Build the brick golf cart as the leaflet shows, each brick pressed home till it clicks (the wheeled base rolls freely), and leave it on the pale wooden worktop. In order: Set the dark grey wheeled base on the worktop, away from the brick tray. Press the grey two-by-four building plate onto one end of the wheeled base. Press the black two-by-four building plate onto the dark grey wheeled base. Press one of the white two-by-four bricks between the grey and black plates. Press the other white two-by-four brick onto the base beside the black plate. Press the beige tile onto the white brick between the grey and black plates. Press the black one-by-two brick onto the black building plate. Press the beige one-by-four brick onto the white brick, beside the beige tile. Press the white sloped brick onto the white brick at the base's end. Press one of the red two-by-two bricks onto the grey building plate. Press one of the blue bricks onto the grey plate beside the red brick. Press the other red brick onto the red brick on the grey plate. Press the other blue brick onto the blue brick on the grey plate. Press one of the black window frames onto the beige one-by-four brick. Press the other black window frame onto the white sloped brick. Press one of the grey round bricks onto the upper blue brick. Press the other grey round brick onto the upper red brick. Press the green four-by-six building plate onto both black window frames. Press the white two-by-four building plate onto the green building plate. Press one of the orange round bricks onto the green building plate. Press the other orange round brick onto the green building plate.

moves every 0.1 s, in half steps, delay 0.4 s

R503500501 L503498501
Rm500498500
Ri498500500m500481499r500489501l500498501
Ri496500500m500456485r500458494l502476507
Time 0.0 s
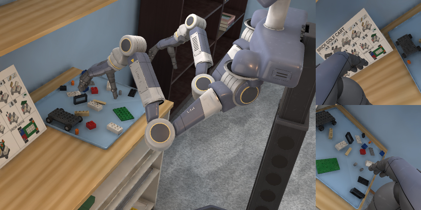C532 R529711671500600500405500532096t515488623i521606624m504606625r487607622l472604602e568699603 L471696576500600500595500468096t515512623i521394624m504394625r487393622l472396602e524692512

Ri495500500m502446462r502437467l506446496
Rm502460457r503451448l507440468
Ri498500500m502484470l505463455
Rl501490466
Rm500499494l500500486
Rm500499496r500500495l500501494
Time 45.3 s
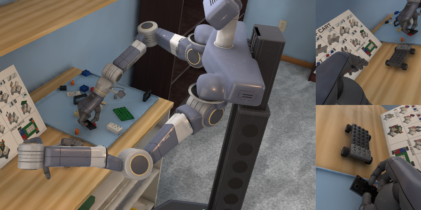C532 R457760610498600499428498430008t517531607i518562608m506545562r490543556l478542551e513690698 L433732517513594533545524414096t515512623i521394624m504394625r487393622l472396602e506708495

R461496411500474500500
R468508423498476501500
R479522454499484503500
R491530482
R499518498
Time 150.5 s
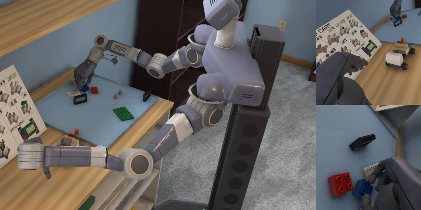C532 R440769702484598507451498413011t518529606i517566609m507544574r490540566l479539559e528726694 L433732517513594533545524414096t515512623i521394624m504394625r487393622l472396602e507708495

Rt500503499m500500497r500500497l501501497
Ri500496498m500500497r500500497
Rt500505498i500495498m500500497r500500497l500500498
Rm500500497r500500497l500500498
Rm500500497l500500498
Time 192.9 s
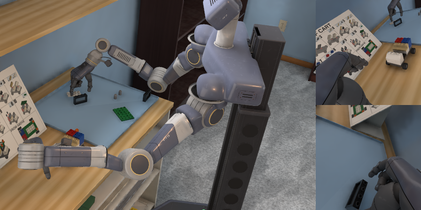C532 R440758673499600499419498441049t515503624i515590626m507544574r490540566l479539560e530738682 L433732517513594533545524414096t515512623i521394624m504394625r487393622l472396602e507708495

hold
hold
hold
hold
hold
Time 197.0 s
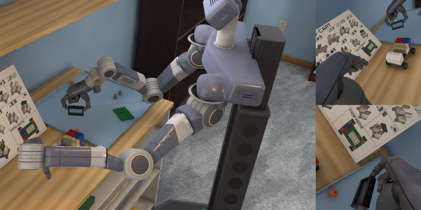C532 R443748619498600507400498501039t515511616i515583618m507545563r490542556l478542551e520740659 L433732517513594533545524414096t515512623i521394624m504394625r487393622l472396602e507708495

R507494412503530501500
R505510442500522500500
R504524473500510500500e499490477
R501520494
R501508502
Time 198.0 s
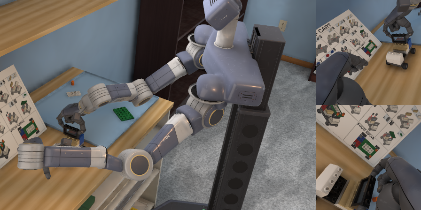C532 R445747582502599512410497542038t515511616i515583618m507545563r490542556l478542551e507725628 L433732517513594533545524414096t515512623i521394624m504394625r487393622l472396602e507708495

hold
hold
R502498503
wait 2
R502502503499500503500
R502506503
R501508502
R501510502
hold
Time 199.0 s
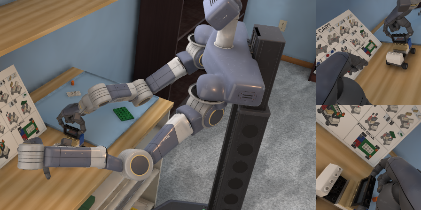C532 R445747583501599512409496542038t515511616i515583618m507545563r490542556l478542551e507725628 L433732517513594533545524414096t515512623i521394624m504394625r487393622l472396602e507708495

hold
R502500503
hold
hold
hold
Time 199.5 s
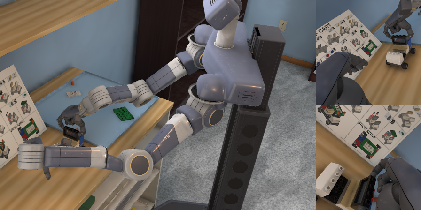C532 R445749583500599511409496542038t515511616i515583618m507545563r490542556l478542551e508727629 L433732517513594533545524414096t515512623i521394624m504394625r487393622l472396602e507708495

R501510502
R502520503t503526496i504474493
R503528505t504534492i505466488
R502530503t504535492r500501500
R502524503i504466488
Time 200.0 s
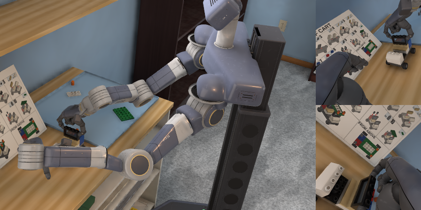C532 R445749583500599511409496542039t515511616i515583618m507545563r490542556l478542551e508727629 L433732517513594533545524414096t515512623i521394624m504394625r487393622l472396602e507708495

Rt505535491
Ri506467488
hold
hold
R504506502
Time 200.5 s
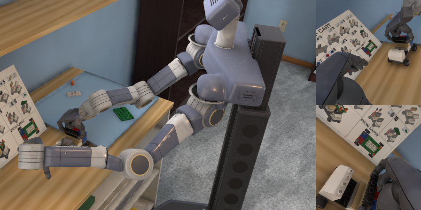C532 R445753583500599511409495542038t514511615i514582617m507545563r490543556l478542551e509728629 L433732517513594533545524414096t515512623i521394624m504394625r487393622l472396602e507708495

R504502502
R503500501500500500500
hold
R504502502
hold
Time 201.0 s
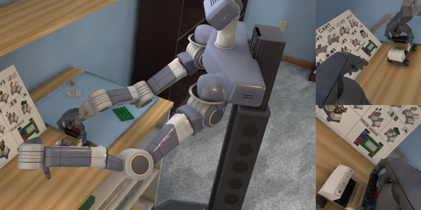C532 R445753583500599511410495543038t515511615i516582617m507545563r490543556l478542551e509728629 L433732517513594533545524414096t515512623i521394624m504394625r487393622l472396602e507708495

hold
hold
R503498501
R502494499
R502492499
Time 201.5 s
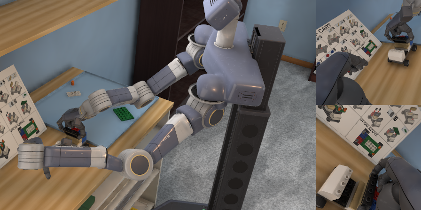C532 R445753583500599511410495543038t515511615i516582617m507545563r490543556l478542551e509728629 L433732517513594533545524414096t515512623i521394624m504394625r487393622l472396602e507708495

R502490499
hold
hold
hold
hold
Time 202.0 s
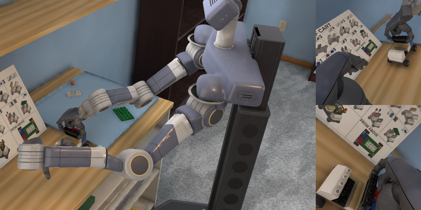C532 R445752583500599511410495543038t515510616i516582617m507545563r490543556l478542551e509728629 L433732517513594533545524414096t515512623i521394624m504394625r487393622l472396602e507708495

Rt506536491
R501496502
hold
hold
hold
R502500503
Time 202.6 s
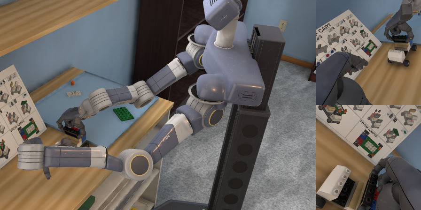C532 R445751582500599511410495543038t515510616i516582617m507545563r490543556l478542551e509728629 L433732517513594533545524414096t515512623i521394624m504394625r487393622l472396602e507708495

R502502503
R503502501
R503502501
hold
hold
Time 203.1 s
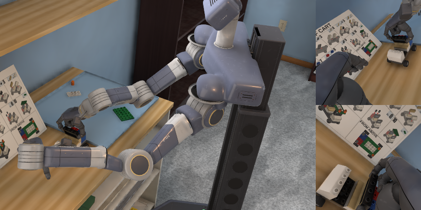C532 R445751583500599511410495543038t516510616i516582617m507545563r490543556l478542551e509728629 L433732517513594533545524414096t515512623i521394624m504394625r487393622l472396602e507708495

Rt502527494i502474492
Rt501510499i501491499
Rt500499501i500501501
Rt500498504i501502504
Rt500497506i500502506
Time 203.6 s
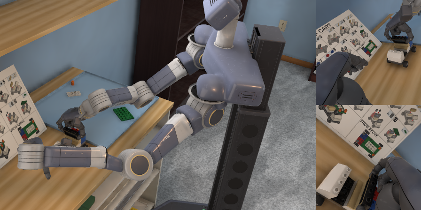C532 R445752582500599511410495543038t517511616i516582617m507545563r490543556l478542551e509728629 L433732517513594533545524414096t515512623i521394624m504394625r487393622l472396602e507708495

Rt501498505
hold
Rt499499501i500501501m500499505r500498504l500499503
Rm500500506r500499503
Ri500502500m500500506r500499503
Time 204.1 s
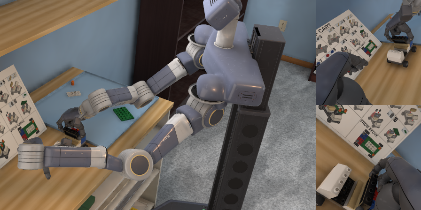C532 R445752582500599511410495543043t516507620i516586621m507545563r490543556l478542551e509728629 L433732517513594533545524414096t515512623i521394624m504394625r487393622l472396602e507708495

Rt499499500m500500506r500498504l501498503
Rr500497504l501498503
Rt499499500m500499503r500498503l501499503
Rr500500502
Rt499500500m500500501l500500502
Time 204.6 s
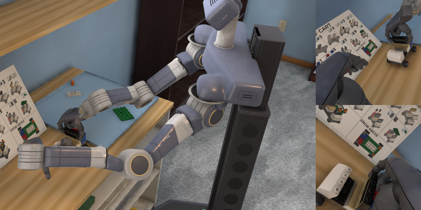C532 R445752582500599511410495543045t516506623i516587624m507544568r490542559l478541554e509728629 L433732517513594533545524414096t515512623i521394624m504394625r487393622l472396602e507708495

Ri499500500r500501501
R503498505494500502500r500501501l500500502
R505500508487502502500t501500500r500501501
R506500513485502503500
R506500513485502503500
R507504510489500502500
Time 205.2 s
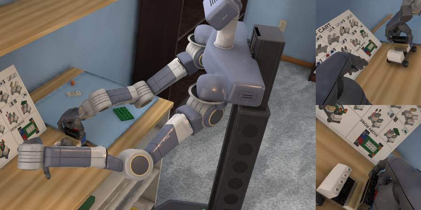C532 R445752582500599511410495543046t514505623i515588623m507544574r491539565l479539558e509728629 L433732517513594533545524414096t515512623i521394624m504394625r487393622l472396602e507708495

R504506507491500501500
hold
R502500503
hold
hold
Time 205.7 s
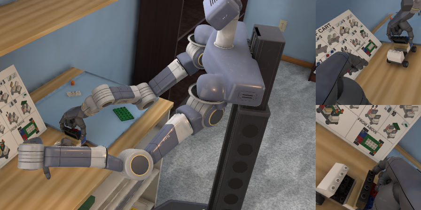C532 R446753585498600499410499544046t515505623i515588623m507544574r491540566l479539560e512733633 L433732517513594533545524414096t515512623i521394624m504394625r487393622l472396602e507708495

Rt500501498i501497495
Rt500504493i501495493
Rt500504493i500496493
Rt500505491i500501501
Rt500507500i500494501
Rt501519501i502478497m500500497r499500498l500500498
Rt502530498i504465489r500500497l501500497
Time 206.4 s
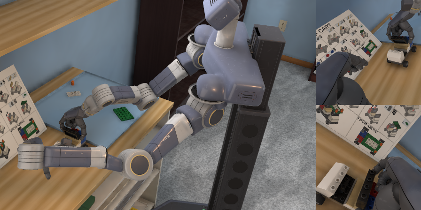C532 R446753585498600497410500544042t515507620i515585619m507544574r491540566l479539560e512734634 L433732517513594533545524414096t515512623i521394624m504394625r487393622l472396602e507708495

Rt504535493i505464487m500500497r500500497
Rt504537490i505466486m500500497r500500497l501501497
R501502502m500500497r500500497
R501504502i506467487m500500497r500500497l500500498
Rt504536490m500500497r500500497l500500498
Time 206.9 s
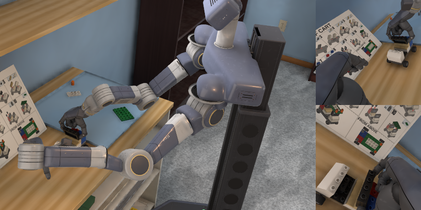C532 R446753585498600497410500544038t515510617i515582618m507544572r490540564l479539558e512733634 L433732517513594533545524414096t515512623i521394624m504394625r487393622l472396602e507708495

R502504503
Rm500500497r500501498l500501498
R503504501
hold
Rt504535491m500501498r499501499l500501499
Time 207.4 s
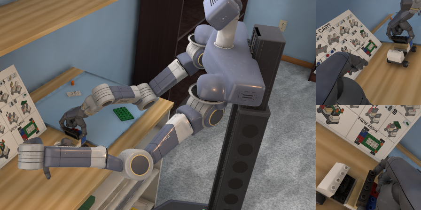C532 R446753585499600497410500544037t515511617i515582617m507544567r490540559l479540554e512733634 L433732517513594533545524414096t515512623i521394624m504394625r487393622l472396602e507708495

hold
hold
R504508502r500501499l500501499
R504512502499500503500
R504516502496500505500
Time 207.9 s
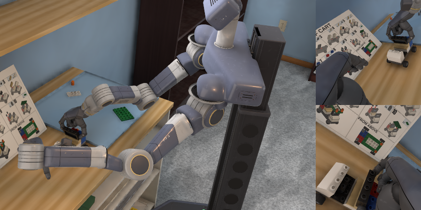C532 R446753584499600497410500544037t515511617i515583617m507544564r491541558l479541552e512733634 L433732517513594533545524414096t515512623i521394624m504394625r487393622l472396602e507708495

R503518505492500505500
R504520507487500506500
R504522507482500509500
R505524508478500510500
R507522510478502510500
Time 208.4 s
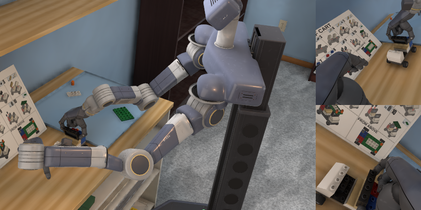C532 R446754584497600496410500544038t515511617i515583617m507545563r490542556l478542551e513734635 L433732517513594533545524414096t515512623i521394624m504394625r487393622l472396602e507708495

R507522510478502510500
R507520507482500509500
R505520504489500505500e521514517
hold
hold
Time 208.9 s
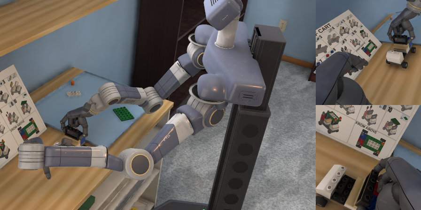C532 R446755585488596476410499544038t515511616i515582617m507545563r490542556l478542551e520742641 L433732517513594533545524414096t515512623i521394624m504394625r487393622l472396602e506708495

hold
hold
R505508504
R505502504
R504502502
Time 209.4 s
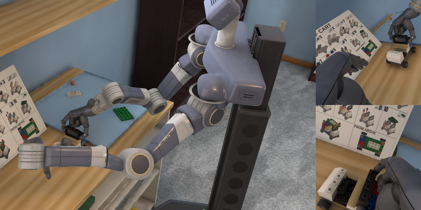C532 R446755586483593467410499544038t516510616i516582616m507545563r490542556l478542551e524745644 L433732517513594533545524414096t515512623i521394624m504394625r487393622l472396602e506708495

hold
hold
hold
hold
hold
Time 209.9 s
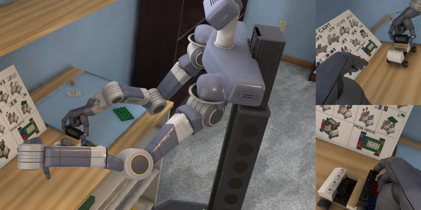C532 R446755586484593467410500544038t515510616i515582616m507545563r490542556l478542551e524745644 L433732517513594533545524414096t515512623i521394624m504394625r487393622l472396602e507708495

R503510498
R503516498
R502522499
R502528499
hold
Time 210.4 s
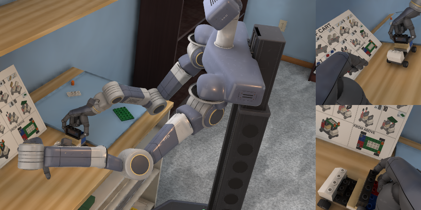C532 R446755586484593467410500544038t515510616i515582616m507545563r490542556l478542551e524745644 L433732517513594533545524414096t515512623i521394624m504394625r487393622l472396602e507708495

R504526499
hold
hold
Ri504468490r500501500
hold
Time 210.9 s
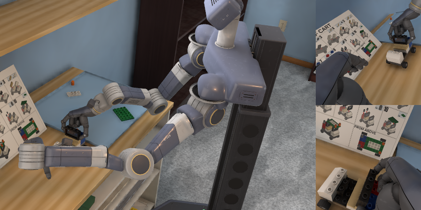C532 R446755585483593467410499544038t516510616i516581616m507545563r490542556l478542551e525745644 L433732517513594533545524414096t515512623i521394624m504394625r487393622l472396602e507708495

hold
R505514504
R506502506
R505500504
hold
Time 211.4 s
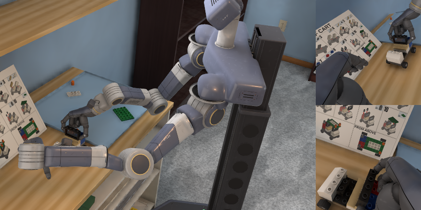C532 R446755585483593467410499544038t516510616i516582616m507545563r490543556l478542551e525745644 L433732517513594533545524414096t515512623i521394624m504394625r487393622l472396602e506708495

hold
hold
hold
Rt503533493i503469490
R504502499t501517498i501484497
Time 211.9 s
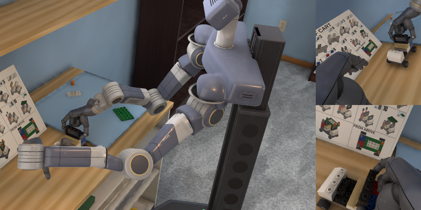C532 R446755586484593467410500544038t516510616i516582616m507545563r490543556l478542551e524745644 L433732517513594533545524414096t515512623i521394624m504394625r487393622l472396602e507708495

R504500499t501500500i501500500
Rt500499502i501501503
Rt500497505i500502506
R503500501t499497507i500501507
Rt500497506i501502506
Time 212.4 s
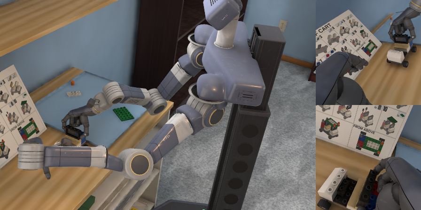C532 R446755586484593468410500544038t515510617i515582616m507545563r490543556l478542551e524745644 L433732517513594533545524414096t515512623i521394624m504394625r487393622l472396602e507708495

Rt503499504
Rt503499501i500501501m500499502r500499502l500499501
Rt500499500i499501500m500499506r500498503l500498503
Rt498498499i499502500r500497504l501498506
R501494502m500500506r500499506l500499504
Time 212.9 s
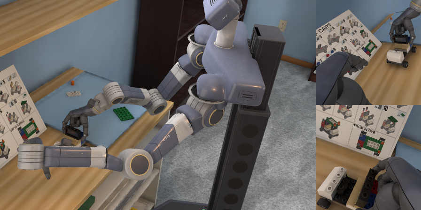C532 R447755586484593468410500544046t515505624i516587624m507545563r490543556l478542551e524745644 L433732517513594533545524414096t515512623i521394624m504394625r487393622l472396602e507708495

R501490502m500500506r500500504l500500502
R503476501r500500504l500500502
R503458501
R501450502r500500502
R501448502m500500501l501500501
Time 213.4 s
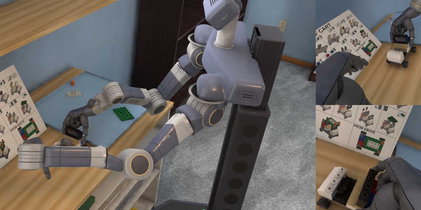C532 R447755586484593468410500544048t515503625i515589626m507544569r490540561l478540556e524745644 L433732517513594533545524414096t515512623i521394624m504394625r487393622l472396602e507708495

R505454508500498500500r500500501
R511464517500494500500
R522480538500486500500l500499501
R540500565502474499500
R551512581502466499500e558540560
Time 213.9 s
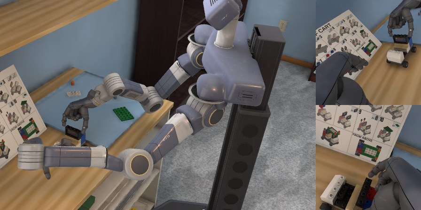C532 R446746586484593468410500544049t515503624i515590626m507544574r490540565l478540558e519741642 L433732517513594533545524414096t515512623i521394624m504394625r487393622l472396602e507708495

R554514586500464500500e571540557
R555514588501462502500e575536542
R555516588503462501500e573530531
R554516586502462499500
R554514586502462499500
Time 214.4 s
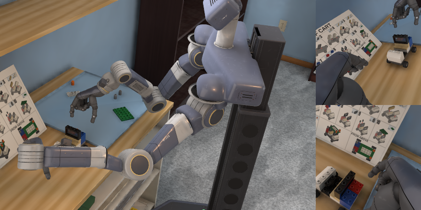C532 R455741599490594466404500527049t515503624i515590626m507544574r490540566l479539559e526746651 L433732517513594533545524414096t515512623i521394624m504394625r487393622l472396602e507708495

R555514588503462501500
R555516588503462501500
R555516588502462499500
R555514588502462499500
R556514585502462499500
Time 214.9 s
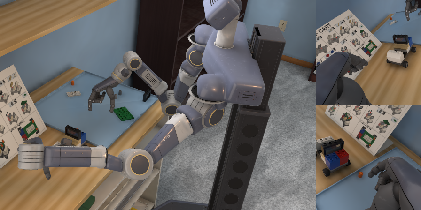C532 R470745623502594465400499491049t515503624i515590626m507544574r490540566l479539559e546754659 L433732517513594533545524414096t515512623i521394624m504394625r487393622l472396602e507708495

R556516585502462499500
R551514581503464501500e507490541
R542512571503468501500e522484567
R540512565502470499500e535478580
R547512572500470500500e546468589
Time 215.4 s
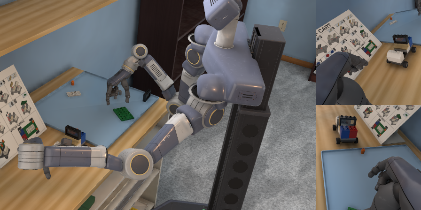C532 R486749647513594469410498457049t515503624i515590626m507544574r490540566l479539559e554755661 L433732517513594533545524414096t515512623i521394624m504394625r487393622l472396602e507708495

R554514582500466500500e554458594
R557516587500464500500e555448591
R557514587500464500500e553438585
R555514584501464502500e548434576
R552514579501466502500e539432567
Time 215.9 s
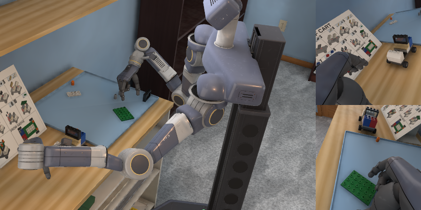C532 R499753668521595476428498430049t515503624i515590626m507544574r490540566l479539559e562750678 L433732517513594533545524414096t515512623i521394624m504394625r487393622l472396602e507708495

R537518557502476499500e528446546
R521524532502486499500e518466527
R510518512501492502500e509484513
hold
R502500499500500500500
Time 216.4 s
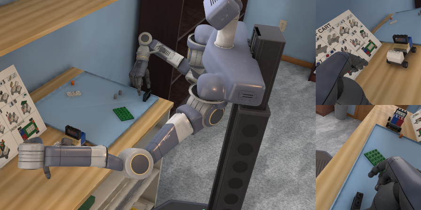C532 R514757691527595485456498410049t515503624i515590626m507544574r490540566l479539559e576734700 L433732517513594533545524414096t515512623i521394624m504394625r487393622l472396602e507708495

hold
hold
R502510499e502494503
R501524497e507488507
R501528497e508484509
